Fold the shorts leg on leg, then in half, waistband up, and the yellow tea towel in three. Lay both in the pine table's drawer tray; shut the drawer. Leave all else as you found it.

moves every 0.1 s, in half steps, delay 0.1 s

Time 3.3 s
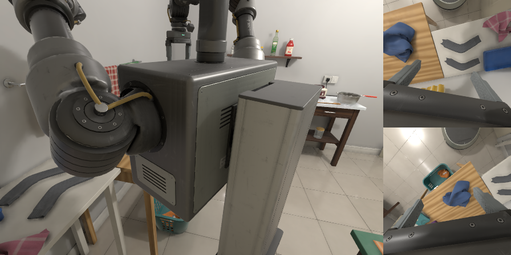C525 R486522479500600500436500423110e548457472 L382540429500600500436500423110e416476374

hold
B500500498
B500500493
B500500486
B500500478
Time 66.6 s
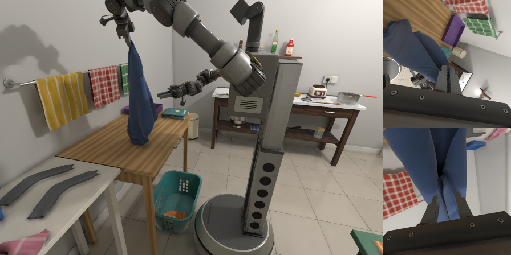C525 R452576527413514453548500412035e527564624 L419505522498577564498436577003e479471440

hold
hold
hold
hold
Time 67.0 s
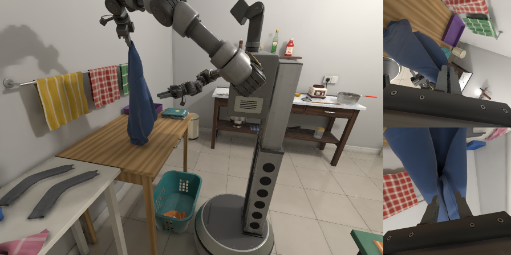C525 R452576527413514453548500412035e527564624 L419505521498577564498436577003e479471440

hold
hold
hold
hold
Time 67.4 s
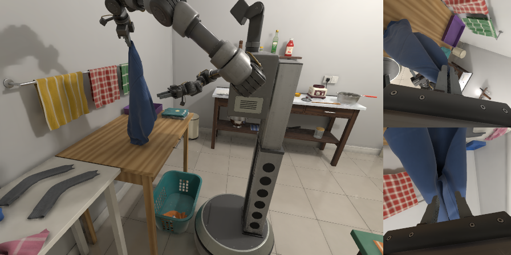C525 R452576527413514453548500412035e527564624 L419505521498577564498436577003e479471440

hold
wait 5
R493500498500498500500
R485502494500494500500
R476502491500490500500
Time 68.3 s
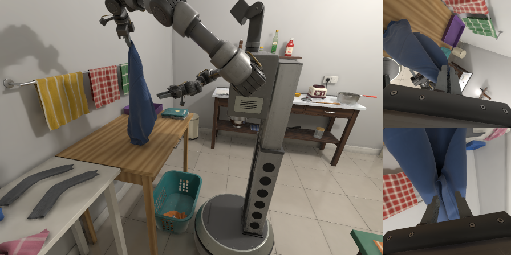C525 R451576526413514452548500412035e527564624 L419505522498577564498436577003e479471440

R471504489500488500500
R468504486500488500500
R467504484500490500500
R466504482
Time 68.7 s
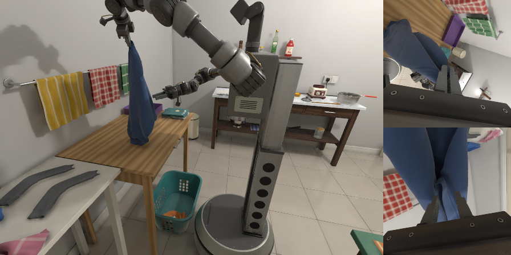C525 R445577524417514445555500417035e524560623 L419505522498577564498436577003e479471440

R468504481
R469504479
R472504480e473494477
R477504482e476494481
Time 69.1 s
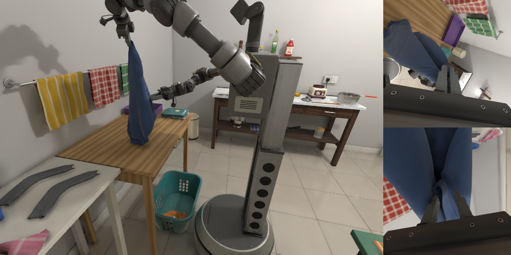C525 R439577520418513444556500417035e519560619 L419505521498577564498436577003e479471440

R485502486e485498486
R493502492
hold
hold
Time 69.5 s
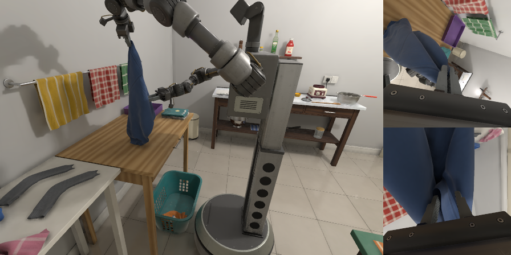C525 R435578517418514444556500417035e516559616 L418505521498577564498436577003e479471440

hold
hold
hold
hold
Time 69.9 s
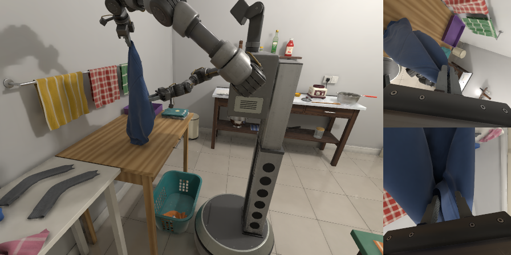C525 R435578518418514444556500417035e516559616 L419505522498577564498436577003e479471440

hold
hold
hold
hold
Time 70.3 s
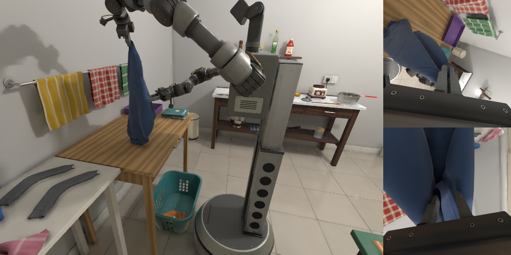C525 R435578518418514444556500417035e516559616 L419505522498577564498436577003e479471440

hold
hold
hold
hold
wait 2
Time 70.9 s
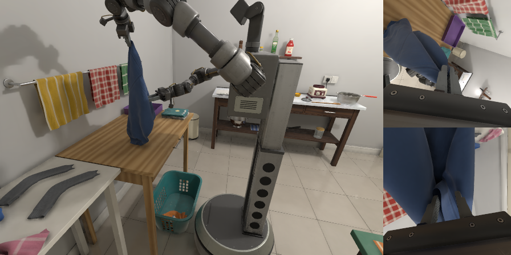C525 R435578518418514444556500417035e516559616 L419505521498577564498436577003e479471440

hold
hold
R511500507
R522500514
R528500520
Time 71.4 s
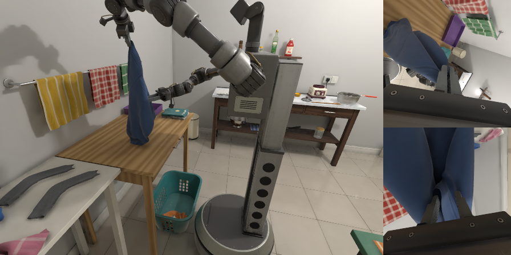C525 R436578518418514444556500417035e516559616 L418505521498577564498436577003e479471440

R527500518
R518500511
hold
hold
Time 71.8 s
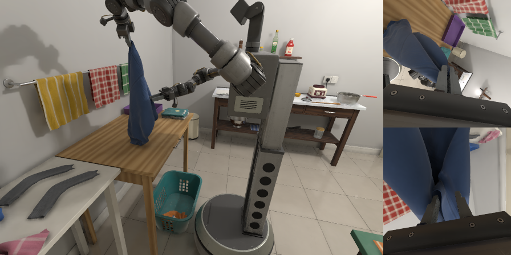C525 R441578521418514444556500417035e520560620 L419505522498577564498436577003e479471440

hold
hold
R499500504500500500516
R497500510
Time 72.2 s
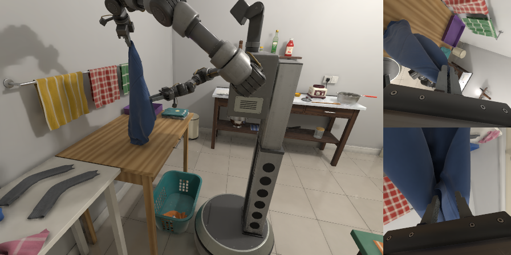C525 R441578521418514444556500417035e520560620 L418505521498577564498436577003e479471440

hold
R497498503
hold
hold
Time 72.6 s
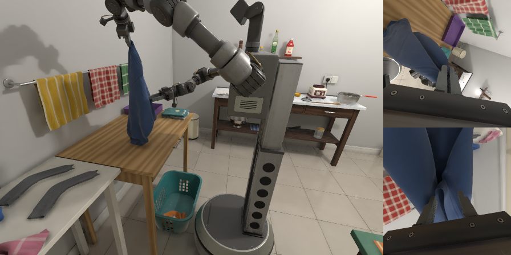C525 R440578523418514444556500417051e521559621 L419505522498577564498436577003e479471440

hold
hold
hold
hold
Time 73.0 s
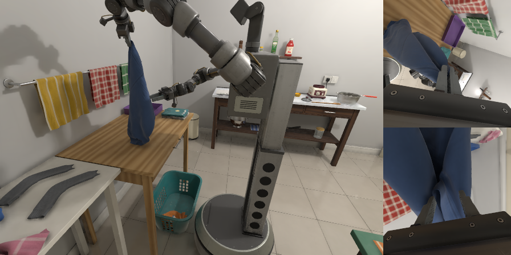C525 R440578523418514444556500417051e521559621 L419505522498577564498436577003e479471440

hold
hold
hold
hold
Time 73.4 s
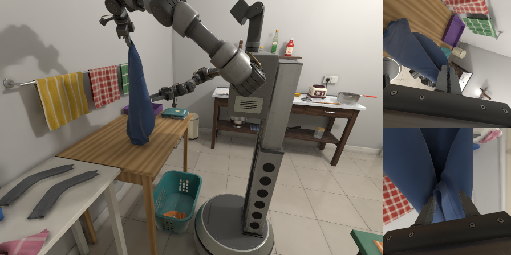C525 R440578522418514444556500417051e521559621 L419505521498577564498436577003e479471440

hold
hold
hold
hold
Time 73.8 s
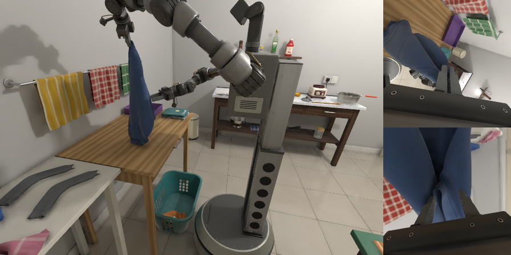C525 R440578523418514444556500417051e521559621 L419505522498577564498436577003e479471440

hold
hold
hold
hold
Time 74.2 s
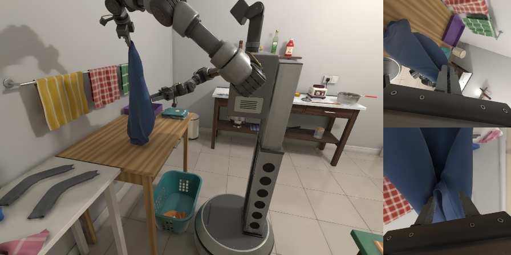C525 R440578523418514444556500417051e521559621 L419505522498577564498436577003e479471440

hold
hold
hold
hold
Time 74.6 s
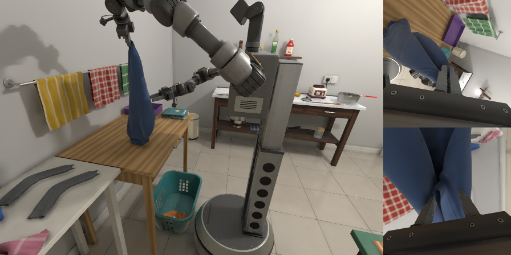C525 R440578523418514444556500417051e521559621 L419505521498577564498436577003e479471440

hold
hold
hold
hold
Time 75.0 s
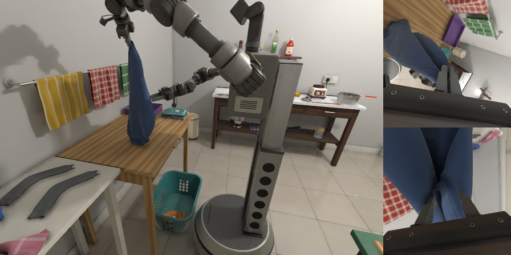C525 R440578523418514444556500417051e521559621 L419505522498577564498436577003e479471440

hold
hold
hold
R498498505500496500500
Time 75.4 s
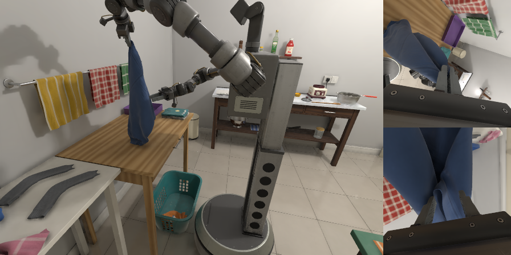C525 R440578523418514444556500417051e521559621 L419505522498577564498436577003e479471440

R494498508498492501500
R488498508499490503500
R483498500499488503500
R478498491499488503500
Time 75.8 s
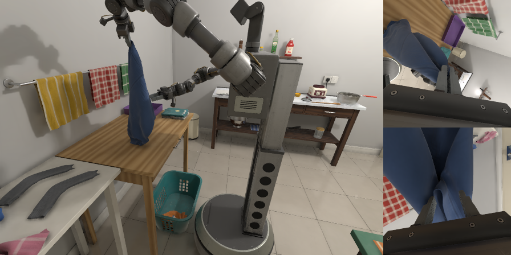C525 R438578524421513440560500420051e521558622 L419505522498577564498436577003e479471440

R476500481499488503500
R477502476498488501500
R477502476498490501500
R481502481498492501500
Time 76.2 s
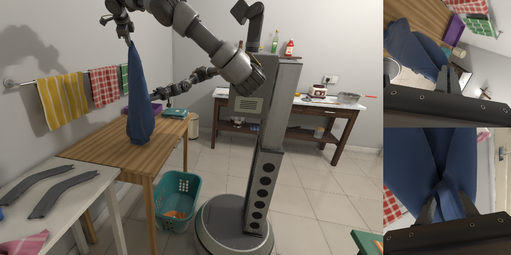C525 R433578520426511433567500426051e518557619 L418505521498577564498436577003e479471440

R487502486500494500500e485496486
R493500492500496500500e489492493
hold
hold
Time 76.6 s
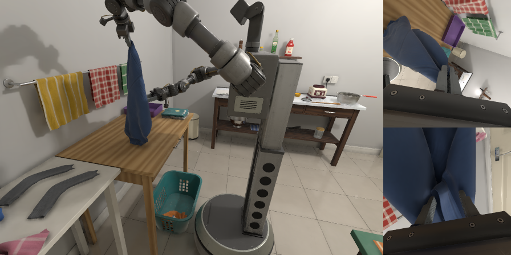C525 R431579517429510430570500428051e515557617 L419505521498577564498436577003e479471440

hold
hold
hold
hold
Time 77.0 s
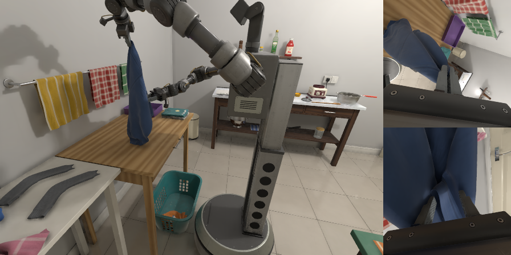C525 R431579518429510430570500428051e515557617 L419505522498577564498436577003e479471440

hold
hold
hold
hold
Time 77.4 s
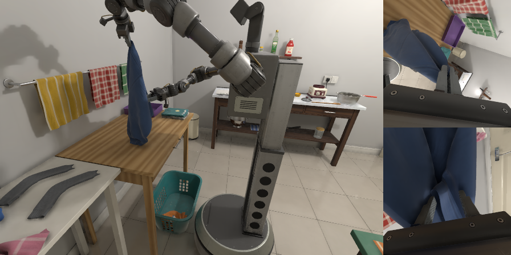C525 R431579518429510430570500428051e515557617 L419505521498577564498436577003e479471440

hold
hold
hold
hold
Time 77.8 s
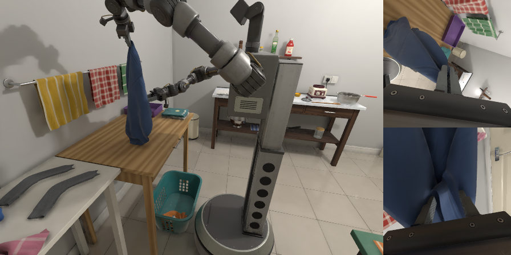C525 R431579518429510431570500428051e515557617 L419505521498577564498436577003e479471440

hold
hold
hold
hold
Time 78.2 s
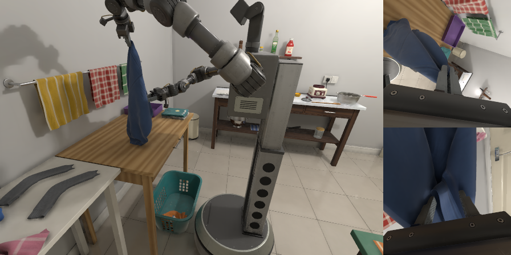C525 R431579518429510431570500428051e515557617 L419505522498577564498436577003e479471440

hold
hold
hold
hold
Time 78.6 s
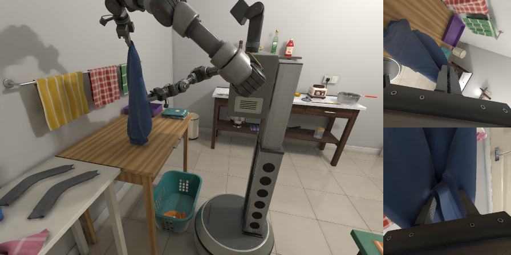C525 R431579518429510430570500428051e515557617 L419505521498577564498436577003e479471440

hold
hold
hold
hold
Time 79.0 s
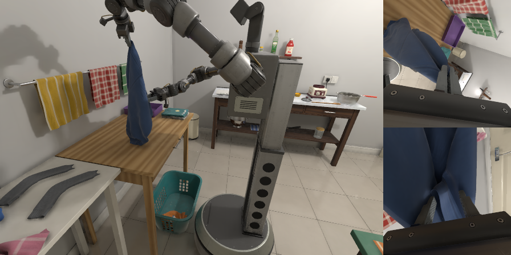C525 R431579518429510430570500428051e515557617 L419505521498577564498436577003e479471440

hold
hold
hold
hold
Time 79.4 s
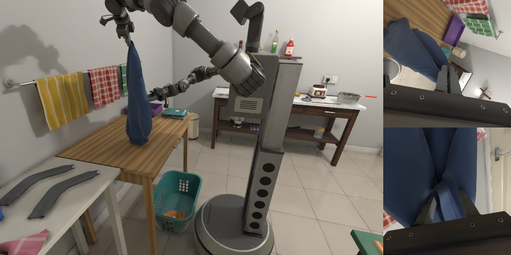C525 R431579518429510430570500428051e515557617 L419505521498577564498436577003e479471440

R518498509500498500494
R536496519
R558488533500498500494
R569476540501496502500
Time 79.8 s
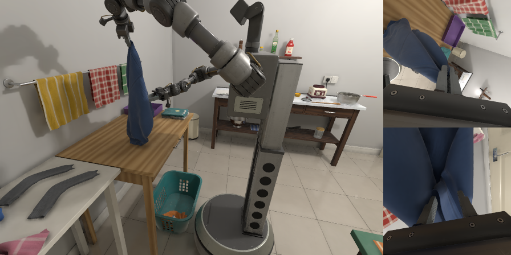C525 R434579519429511430570500429045e518556619 L418505521498577564498436577003e479471440

R562456540501492502500
R543436534498488501500e538446544
R520416523498484501500e521434531
R505408513498484501500e509432520
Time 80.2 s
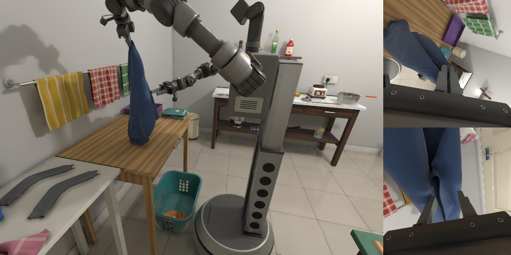C525 R446569528434510426574500433045e527550629 L419505522498577564498436577003e479471440

R498404507500486500500
R496402506500486500500
R495402504499486503500
R494404502499488503500
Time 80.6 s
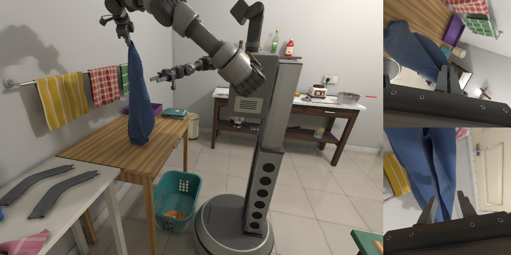C525 R445550529441509420581500441045e529537632 L418505521498577564498436577003e479471440

R491406492e489442493 Le499500498
R485408482
R488426477
R489446480
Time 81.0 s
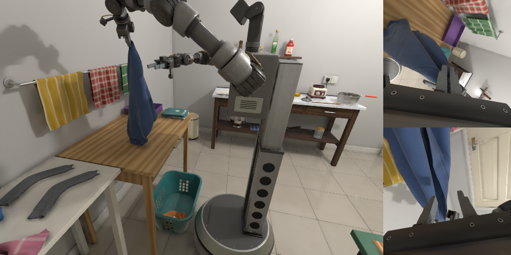C525 R443531528445508417583500445045e527526631 L419505522498577564498436577003e479471440

R494472489
hold
hold
R502500499
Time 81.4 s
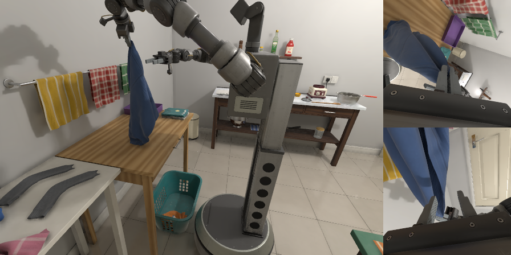C525 R442526526445509417583500444045e524523629 L419505521498577564498436577003e479471440

hold
hold
hold
hold
